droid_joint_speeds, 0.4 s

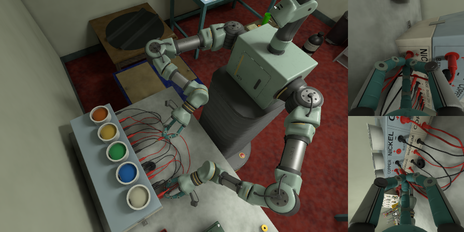R joints 87 21 -106 130 55 -112 -16, 521 -10 979, 84 19 -52, -55 29 -79, 2, tips 0 -8 145, 9 3 146, -9 3 146. L joints 78 41 -119 103 10 -62 -33, 637 199 845, 87 -13 -48, 49 25 83, 2, tips 0 7 145, 9 -4 146, -9 -4 145. Torso joints 366. Base. Camera 678 296 1788, -26 -40 -88, -86 51 2

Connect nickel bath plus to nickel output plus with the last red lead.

[0.00, 0.00, 0.00, -0.01, -0.01, 0.02, -0.01, 1.00, 0.000, 0.000, 0.000, 0.000, 0.000, 0.000, 0.000, 0.000, 0.000, 0.02, -0.03, 0.00, -0.10, 0.00, 0.10, -0.03, 1.00, 0.000, 0.000, 0.000, 0.000, 0.000, 0.000, 0.000, 0.000, 0.000, 0.000, 0.000, 0.000, 0.000]
